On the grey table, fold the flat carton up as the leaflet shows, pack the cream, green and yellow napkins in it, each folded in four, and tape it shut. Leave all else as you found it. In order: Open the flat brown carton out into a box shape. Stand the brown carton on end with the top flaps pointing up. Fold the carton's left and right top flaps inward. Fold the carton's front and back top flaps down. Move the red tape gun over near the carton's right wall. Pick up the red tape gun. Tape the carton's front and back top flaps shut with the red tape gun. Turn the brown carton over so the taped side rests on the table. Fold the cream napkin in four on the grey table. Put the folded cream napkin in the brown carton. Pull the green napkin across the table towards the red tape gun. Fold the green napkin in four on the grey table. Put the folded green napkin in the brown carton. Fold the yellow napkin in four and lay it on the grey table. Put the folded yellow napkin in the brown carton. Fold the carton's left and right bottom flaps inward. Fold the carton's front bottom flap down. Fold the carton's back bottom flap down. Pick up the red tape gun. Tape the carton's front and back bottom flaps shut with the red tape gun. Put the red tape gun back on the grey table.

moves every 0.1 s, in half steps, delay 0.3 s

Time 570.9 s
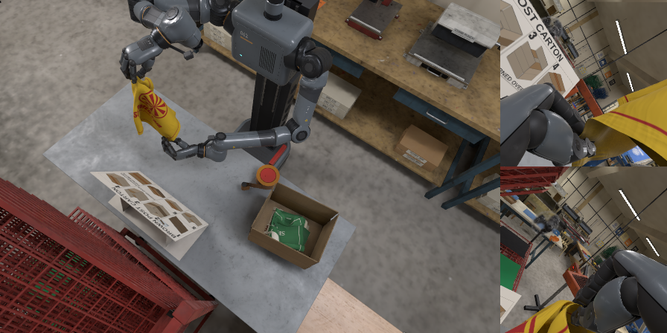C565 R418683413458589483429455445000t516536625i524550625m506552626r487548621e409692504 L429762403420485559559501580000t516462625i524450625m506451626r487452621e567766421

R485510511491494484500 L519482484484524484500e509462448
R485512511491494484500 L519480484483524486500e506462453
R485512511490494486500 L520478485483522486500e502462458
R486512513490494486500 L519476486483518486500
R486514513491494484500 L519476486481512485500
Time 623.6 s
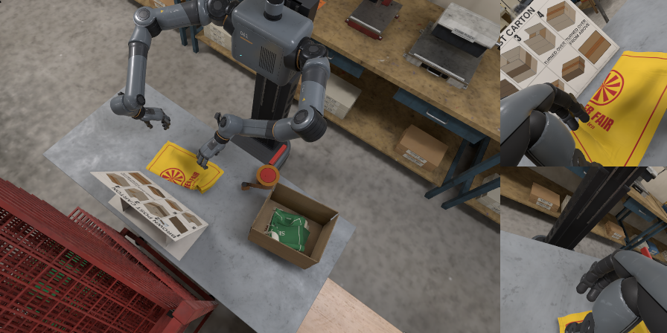C565 R408787438496600496594505533040t517518624i526575624m506575625r485575621e408711509 L469792399501600499581500558056t517489623i527417625m506417625r484417621e556692383

R489484505502536497500 L478498497503522499500e481486506
R491484506501534498500 L481500499502522501500
R494484505500536500500 L481502499499522502500
R494484505500536500500e498480535 L480502498499522502500
R491486506500536500500e499478533 L478500500501522503500
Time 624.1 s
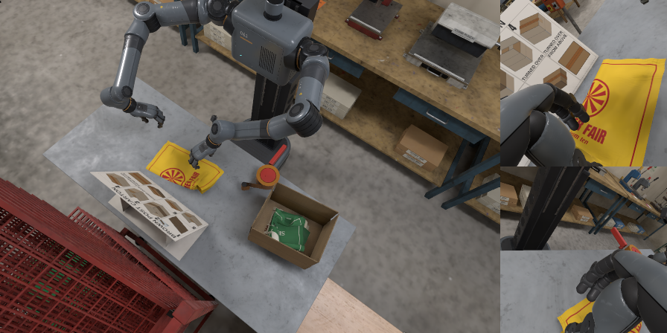C565 R405782439500600500600500500040t517518624i526575624m506575625r485575621e408709515 L463792398506600503592493540056t517489623i527417625m506417625r484417621e551687384

R492484504500536500500e501478534 L478502500502522501500
R493484503500536500500 L480502498500522500500
R492486504500536500500 L478502500499522502500
R492486504500534500500 L480502501501522503500
R492486504500534500500 L480504501501522503500
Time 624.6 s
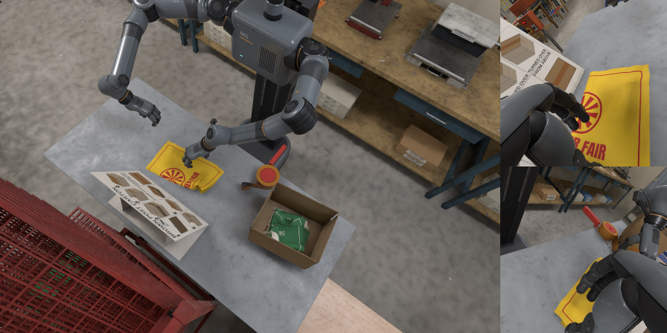C565 R403778441500600500594500467040t517518624i526575624m506575625r485575621e407703524 L457793398506600502598494519056t517489623i527417625m506417625r484417621e546686386

R495486504500536500500 L480504498499522502500
R495486504500536500500 L481502499499522502500
R493488503500536500500 L483502500500522500500
R493488503500536500500 L483504500500522500500
R495488504500534500500 L484504499501520503500
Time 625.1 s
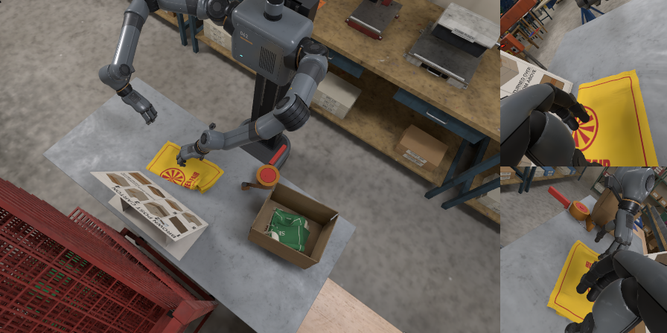C565 R401774442500600500578500437040t517518624i526575624m506575625r485575621e409698533 L451793398505600500600495498056t517489623i527417625m506417625r484417621e540686388

R495488504500534500500 L487506498501520503500
R493486503500536500500 L487510498502518501500
R492484502500536500500 L482512498500516500500
R490484500500536500500 L480516498499516502500
R490484500500536500500 L480518498501518503500
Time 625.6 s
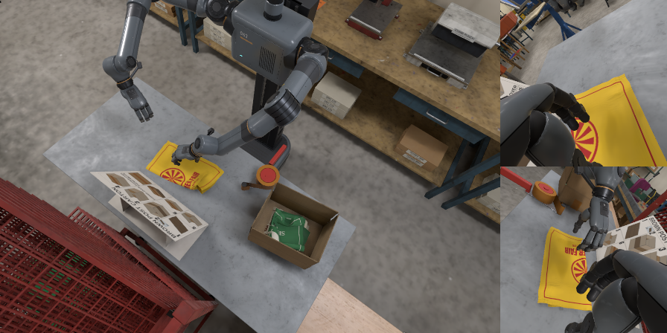C565 R399771442500600500553500415040t517518624i526575624m506575625r485575621e411693540 L447795397503600500598497479056t517489623i527417625m506417625r484417621e533686392

R492486502500536500500 L484522499502518501500
R493486500500536500500 L485524497502516501500
R493486500500536500500 L487524498501516503500
R493488500500534500500 L491524499499516502500
R494490501500534500500 L494522498499516502500
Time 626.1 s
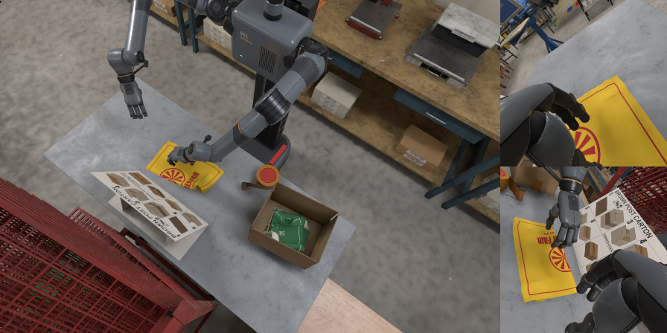C565 R396767443500600500521500402040t517518624i526575624m506575625r485575621e414688546 L442800397503600500593497463056t517489623i527417625m506417625r484417621e525692396

R496490499500536500500e504498508 L494522501501516503500e495536504
R494488498500536500500e504490508 L497530501e502544497
R491488499500536500500e505488503 L500540500500502500500e504548501
R494488498500530500500 L501538498e502544501
R496492499500524500500 L501528498500500500500e503532502
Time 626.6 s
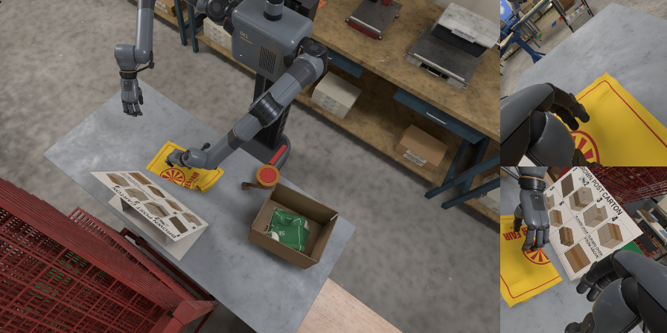C565 R395764443500600500488500401040t517518624i526575624m506575625r485575621e416686549 L439806397501600500586499450056t517489623i527417625m506417625r484417621e523701397

R497496501500518500500 L500518500e504524501
R497498501500512500500 L501512503e506518499
R500500500500506500500 L502506501
L501502498
hold
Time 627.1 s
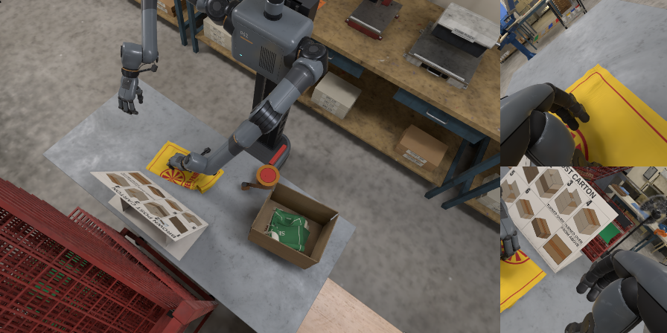C565 R393762442500600500466500406040t517518624i526575624m506575625r485575621e416685549 L439814397501600500586499450056t517489623i527417625m506417625r484417621e524710397

hold
L500502500
L500510500
L500518500502500501500
L502520501
L500518500501500503500
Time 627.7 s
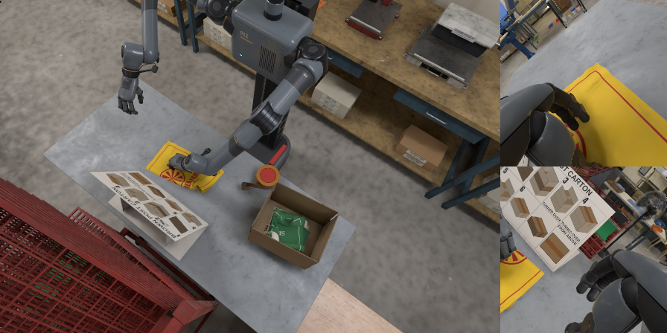C565 R393762442500600500464500407040t517518624i526575624m506575625r485575621e416685549 L440815396501600500586499450056t517489623i527417625m506417625r484417621e524711398

L500514500
hold
hold
L502510501i500500499
hold
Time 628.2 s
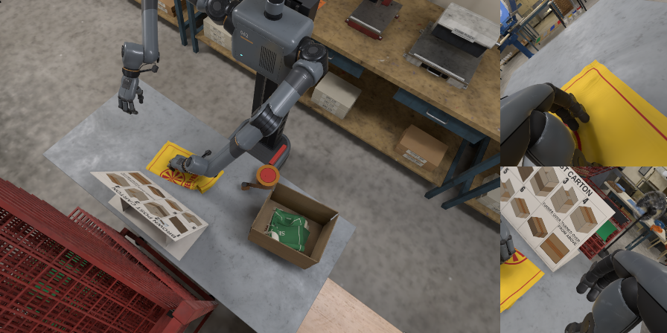C565 R393761442500600500464500407040t517518624i526575624m506575625r485575621e416685549 L439818396499600500586501450056t517489623i527417625m506417624r484417621e525715398

hold
hold
Lt500495500i499505500m500505500r500505500
L503510499499500497500
Li499505500r500505500
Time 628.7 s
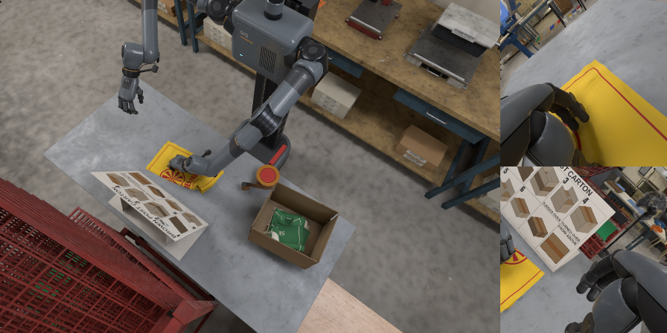C565 R393762442500600500464500407040t517518624i526575624m506575625r485575621e416685549 L439818397500600500586500450056t517490623i527417624m506417624r484417621e525715398

L502508501t500495500i500505500m500504500r500505500
Lt500496500m500504500r500505500
L503510499t500496500i500504500m500504500r501506500
Lt500495500i500504500m500504500r501506500
Lm500504500r501506500
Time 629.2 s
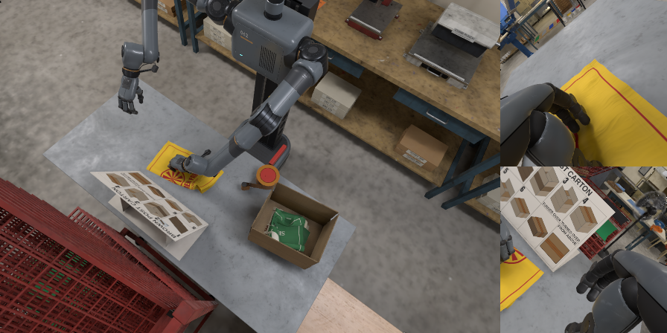C565 R393762442500600500464500407040t517518624i526575624m506575625r485575621e416685549 L439818397500600500586500450046t517486623i526423624m506423624r485424621e524714398

Lt500495500i500504500m500504500r501506500
Lt500495500m500504501r501506500
L503508499t500495500i500504501m500504501r501506500
Lt500494500m500504500r501506500
L503510499t500494500i500504500m500505500r501506500
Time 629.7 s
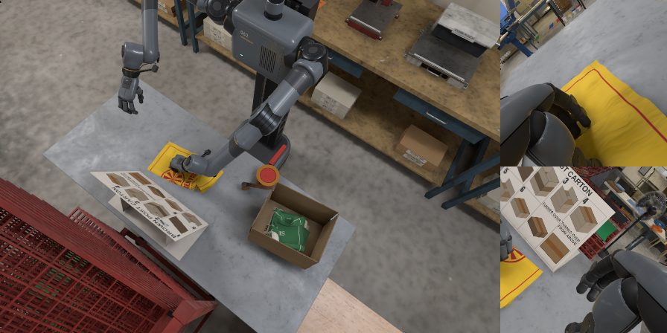C565 R393762442500600500464500407040t517518624i526575624m506575625r485575621e416685549 L439818397500600500587500450040t517484624i526426624m506428624r486434621e524714399

Lt500495500i499506500m500505500r501506499
Lt500495500m500505500r501506499
Lt500494500i499506500m500505500r501506500
L503510499t500494500i499507500m500505500
Lt500494500i499507500m500505500r500505500
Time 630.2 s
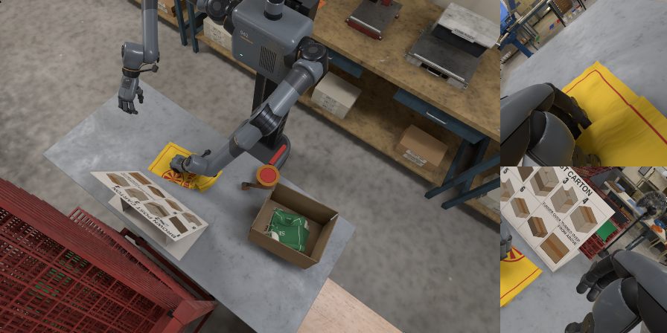C565 R393762442500600500464500407040t517518624i526575624m506575625r485575621e416685549 L439818397500600500586500450030t516478624i526430625m506434625r486442621e524714399

Lt500493500i499507500m500505500r501506500
Lt501493500i500502499m500505500
Lt501493500m500505500
Lt500493499m500505500
L503508499t500493499m500505500
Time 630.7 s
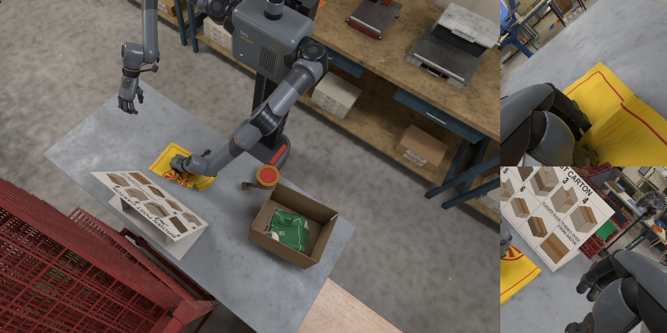C565 R393762442500600500464500407040t517518624i526575624m506575625r485575621e416685549 L439818397500600500586500450014t516470624i525437625m506442625r487451621e524714399

Lt500497499m500506499
Lm500506500
L502508501t501498500m500501500r500496500
Lt502489497i500504499m500502499
Lt503479493i499510497m500504497
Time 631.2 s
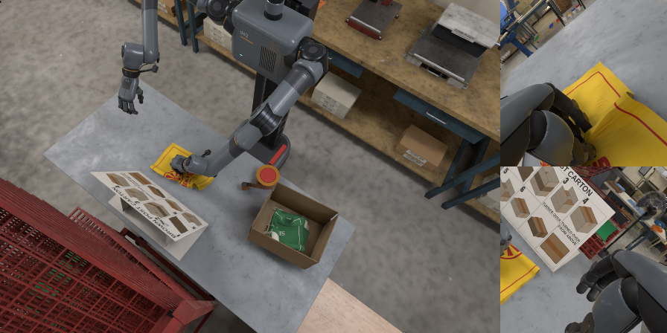C565 R393762442500600500464500407040t517518624i526575624m506575625r485575621e416685549 L439818396501600500586499450005t516465624i525437624m506449625r487452621e524714398

Lt504473489i499514495m500507496
L502504501
L502498501
L502490501
L500480500r500501500e508486491
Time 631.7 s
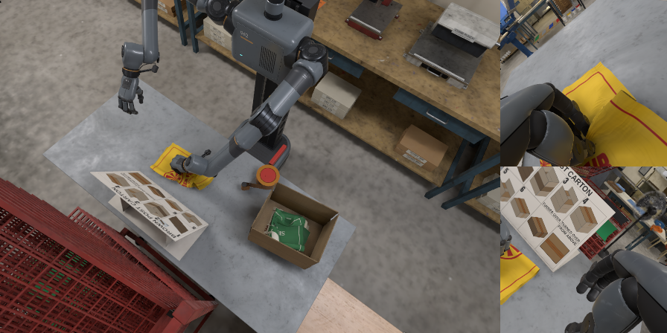C565 R393762442500600500464500407040t517518624i526575624m506575625r485575621e416685549 L439818396501600500586499450000t517460623i524444623m506448625r487448621e524714398

L500474500e511488488
L500474500m500510495e506482492
L500474500
L501474498
L500474500
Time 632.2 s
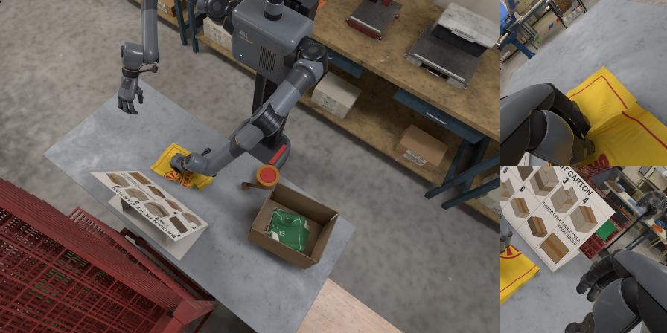C565 R393762442500600500464500407040t517518624i526575624m506575625r485575621e416685549 L439813397501600500586499450000t517460623i524444622m506447625r487449621e526710396

L500476500
L500478500
L500482500
L500484500
L500488500
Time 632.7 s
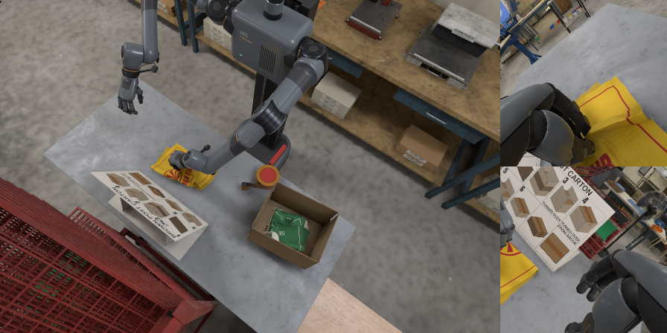C565 R393762442500600500464500407040t517518624i526575624m506575625r485575621e416685549 L439807396501600500586499450000t517460623i524444622m506447625r487449621e527704395

hold
hold
L501498498
hold
hold
hold
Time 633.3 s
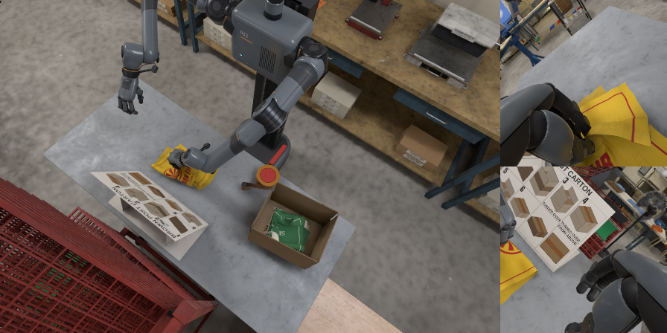C565 R393762442500600500464500407040t517518624i526575624m506575625r485575621e416685549 L439804397501600500586499450000t517460623i524444622m506447625r487449621e527702395

hold
L502512501
L501522503
L501528503
L500526500
L500524500
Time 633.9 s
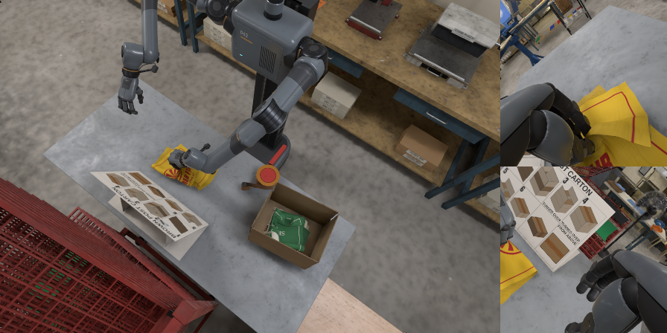C565 R393762442500600500464500407040t517518624i526575624m506575625r485575621e416685549 L440806397501600500586499450000t517460623i524444622m506447625r487449621e527704395

L500520500
L502514501
L500510500
L500506500
hold
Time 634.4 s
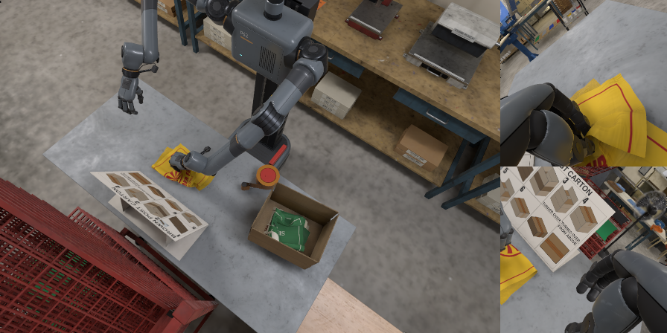C565 R393762442500600500464500407040t517518624i526575624m506575625r485575621e416685549 L440812397501600500586499450000t517460623i524444622m506447625r487449621e526709396

hold
hold
L500504500t503480491i500506498m500508496r500498500
L500508500t501493496i500499500m500500498r499493500
L500514500t500508500i501493502m500491499r499490500
L500516500t500513501i501491502m500488500r499487500
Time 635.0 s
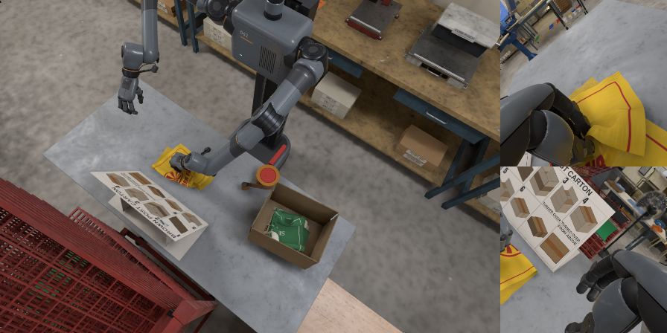C565 R393762442500600500464500407040t517518624i526575624m506575625r485575621e416685549 L440813397501600500586499450000t517460623i524444622m506447625r487449621e526710396

L502516501t500515502i501491502m500488500r499491500
L500512500t500509501i500496500m500494500r499494500
L502508501t500503500i500499500
L500504500
hold
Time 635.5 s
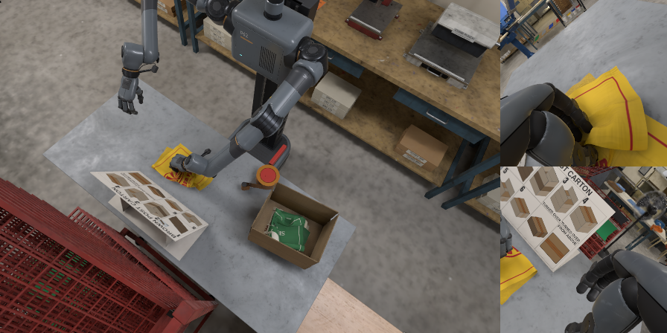C565 R393762442500600500464500407040t517518624i526575624m506575625r485575621e416685549 L440817397501600500586499450022t517472623i525434625m506433624r486435621e525714397

L500502500m500501500
Lm500501501
Lm500500501
Lt500504501i500496500m500496501r500497500
L500502500t500509500i501491500m500489500r499491500
Lt500514500i501485500m500481499r499486500
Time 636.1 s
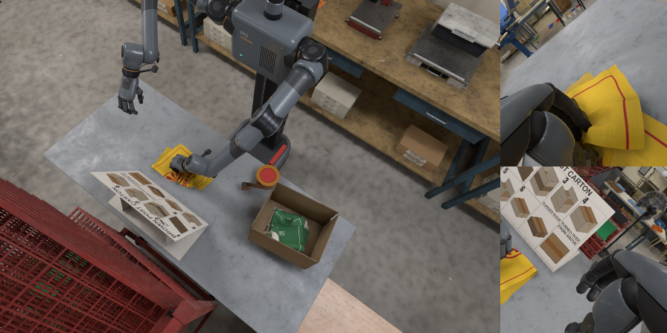C565 R393762442500600500464500407040t517518624i526575624m506575625r485575621e416685549 L440818397501600500586499450022t517473623i525434625m506434625r486434621e525715398

L500504500t500517500i502479500m500477499r499485500
Lt500519500i502475498m500473497r498483500
Lt500519500i503472497m500472496r498483500
Li502478496m500478496r499487500
L500502500i500497500m500490499
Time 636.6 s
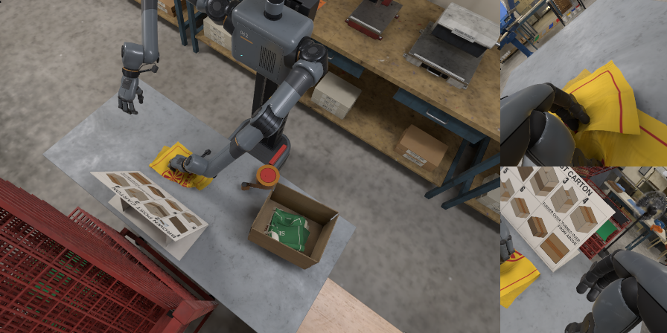C565 R393762442500600500464500407040t517518624i526575624m506575625r485575621e416685549 L440818397501600500586499450065t517491624i527411625m506409624r484415621e525715398

Lt500504499i499508502m500499501
L502502501t500499500i499509503m500503503r500501500
Lt500493501i499508502m500508503r500503500
Lt500487502i499508502m500511503
L500504500
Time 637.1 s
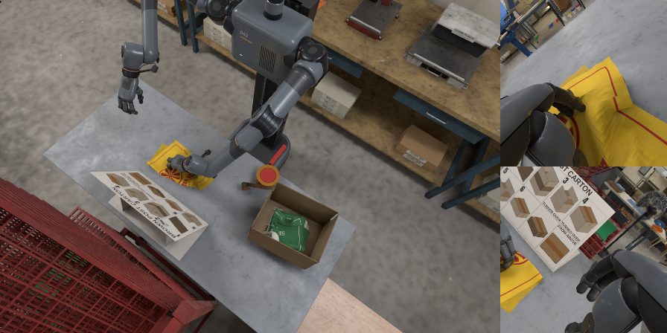C565 R393762442500600500464500407040t517518624i526575624m506575625r485575621e416685549 L439818397501600500586499450092t517504623i528400624m506391622r483403621e525715398

Lr500501500
L503506499t500498500i500501500r500501500
Lt500501499m500502500
Lt500503499i500498499
L503504499t500503499r500502500
Li500500499m500503501r500503500
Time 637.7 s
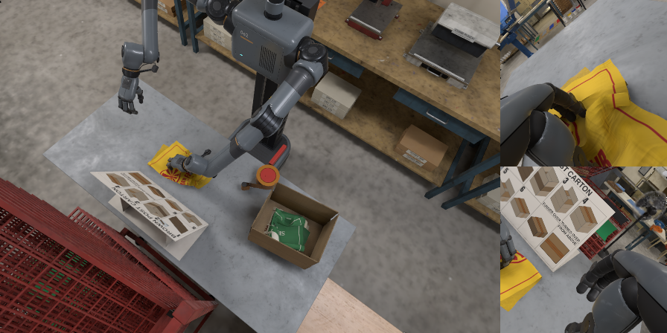C565 R393762442500600500464500407040t517518624i526575624m506575625r485575621e416685549 L439818397500600500586500450074t517494625i528407626m506400625r483406621e525715398

hold
Li500501500m500504500r500502500
hold
Lr500501500
L501504498r500501500
hold
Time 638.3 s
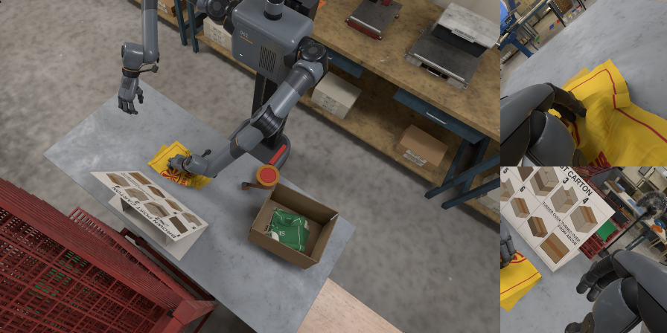C565 R393762442500600500464500407040t517518624i526575624m506575625r485575621e416685549 L439818397500600500586500450076t516497624i528407625m506401624r483409621e526715398

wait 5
L503506499
Lt500501500
hold
Lr500501500
hold
hold
L503506499500500500500
L504508498
L504510498
hold
hold
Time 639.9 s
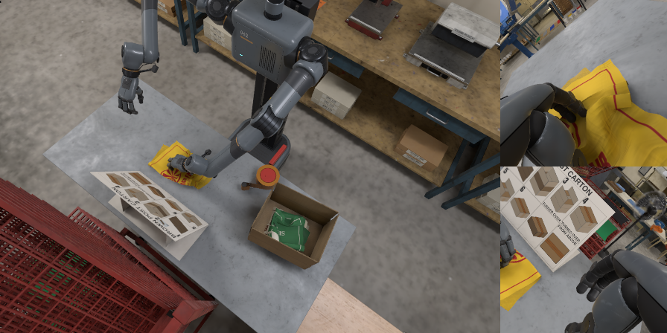C565 R393762442500600500464500407040t517518624i526575624m506575625r485575621e416685549 L439818397499600500587501450076t516497624i528407625m506402624r484411621e526716398

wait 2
Lt501494500i500503500m500504501
L501512498t501485500i499509501m500506501
Lt501475499i499514501m500510501
L503512499t502473497i499515500m500511500r500502500
Lt502477496i499515498m500511499r500505500
L504512498t502483496i499517498m500512499r501510500
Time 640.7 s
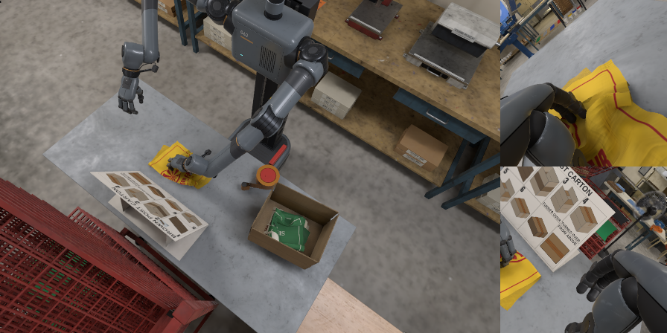C565 R393761442500600500464500407040t517518624i526575624m506575625r485575621e416685549 L439818397499600500587501450068t517492624i527411625m506404624r484411621e526716398

Lt499516502i500502500m500507501r501507500
Lm500505501
L501500498500500500500i501493501
Lt499511501i501494501
Lt499507500i500497500m500501500
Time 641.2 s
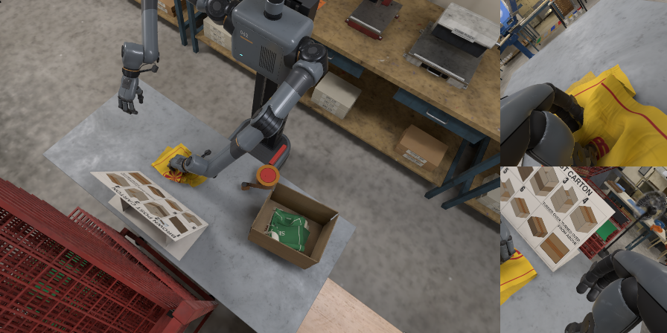C565 R393762442500600500464500407040t517518624i526575624m506575625r485575621e416685549 L439818397499600501586501450039t518477623i526424624m506419624r484420621e526716398

L500502500i500500499m500499500
hold
hold
Lm500499500
hold
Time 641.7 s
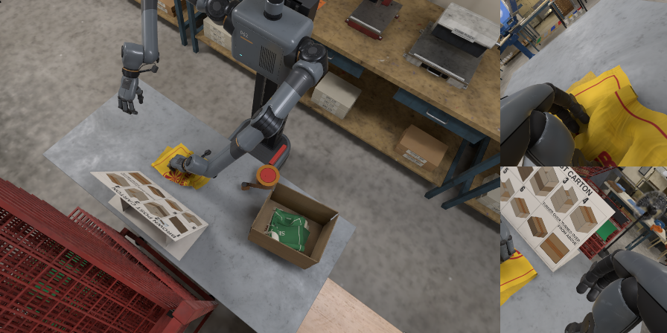C565 R393762442500600500464500407040t517518624i526575624m506575625r485575621e416685549 L439818397499600501586501450051t516488623i527420624m506421625r484420621e526716398

L500502500m500498500
Lt500500501
L500506500498500499500
L500508500
Lt501499500
hold
L501510498
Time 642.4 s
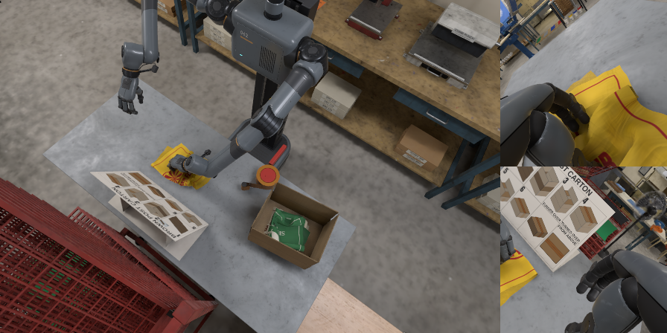C565 R393762442500600500464500407040t517518624i526575624m506575625r485575621e416685549 L439818397499600500587500450052t516488624i527420624m506420624r484420621e525716398

Lt501498500i500500501
hold
Li500501501m500500501
Lt500497500
hold
Lt500496500i500504500m500503500r500504500
Lt500495500i500505500m500505500r500505500
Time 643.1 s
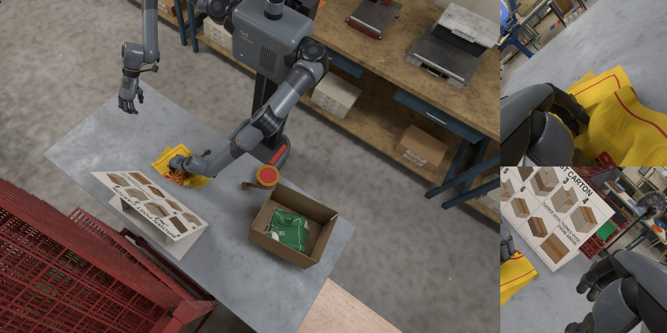C565 R393762442500600500464500407040t517518624i526575624m506575625r485575621e416685549 L439818397499600500586501450051t517488624i527420625m506420625r484420621e525716398

L500510500501500498500i499506500m500505500r500505500
Lt500495500i499506500m500505500r501506500
L503512499i499506500m500505500r501506500
Lt500495500i499507500m500505500r501506500
L503510499t500495500i499507500m500505500r501506500
Lt500494500i499508500m500505500r501506500
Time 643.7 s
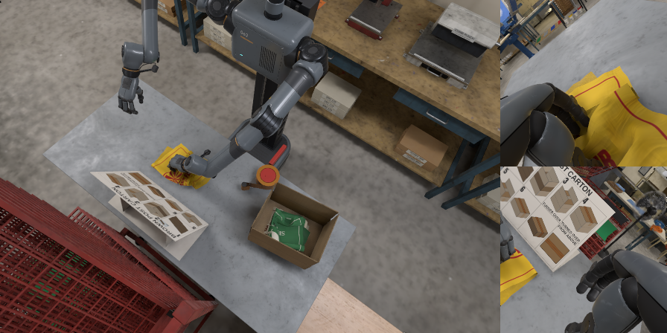C565 R393762442500600500464500407040t517518624i526575624m506575625r485575621e416685549 L438818397499600501587501450042t517484624i526425625m506426625r485428621e525716398

Lt500494500i499508499m500505500r501506499
Lt500494500i499509499m500505500r501506499
Lt501494500i499508499m500505500r501506500
Lt500493500i499506500m500505500
Lt500493500i499505500m500506500r500505500
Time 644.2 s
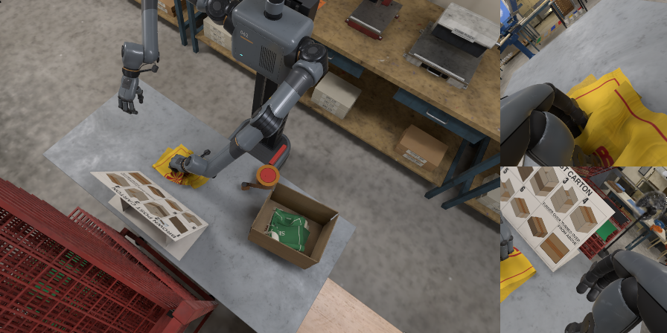C565 R393762442500600500464500407040t517518624i526575624m506575625r485575621e416685549 L438818397499600501587501450028t516479624i525435625m506434625r486437621e525716398

Lt500492499i499505500m500506500r501506500
L502512501t501491499i499506499m500506499
Lt501491499i499506499m500506499r500505500
L504510501i499506500m500505500r501506500
Lt500493499m500504500r501506500
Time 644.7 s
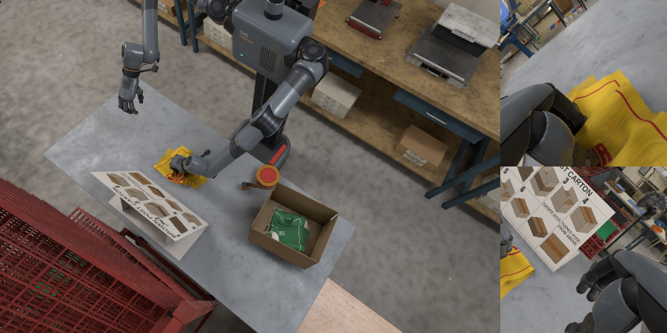C565 R393762442500600500464500407040t517518624i526575624m506575625r485575621e416685549 L438818397500600501587501450013t516472624i524443625m506442625r487446621e525716398

Lt500493499i499506499m500505500
L502510501t500494500m500505500
Lt500498500m500505500
Lt501491498i500505499m500502499
Lt503477492i499513495m500506497
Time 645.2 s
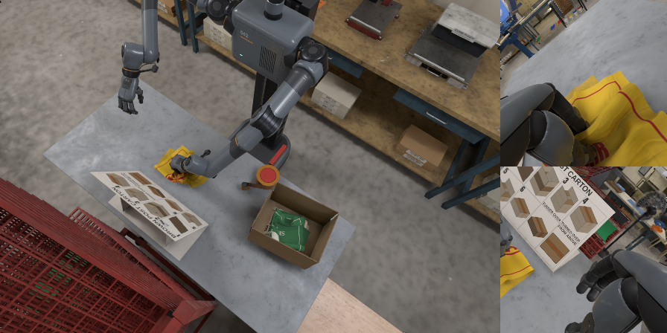C565 R393762442500600500464500407040t517518624i526575624m506575625r485575621e416685549 L439818397500600501587501450001t516467624i524449625m506448625r487452621e525716398

Lt505465484i498520490m500510494
Lt505463482i498521489m500511494
hold
hold
L500504500
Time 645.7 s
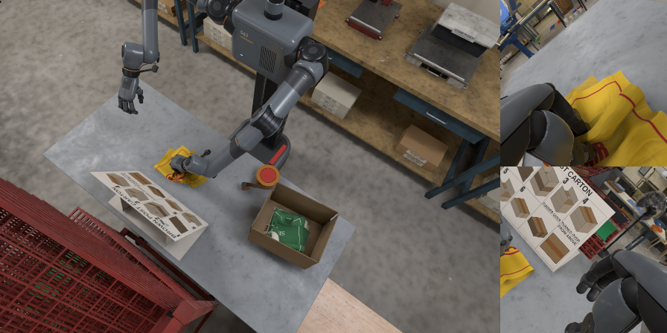C565 R393762442500600500464500407040t517518624i526575624m506575625r485575621e416685549 L439818397500600500587501450000t516465624i524450625m506449625r487453621e525716398

L500498500
L500490500
L500480500
L500474500
L500474500
L502476501
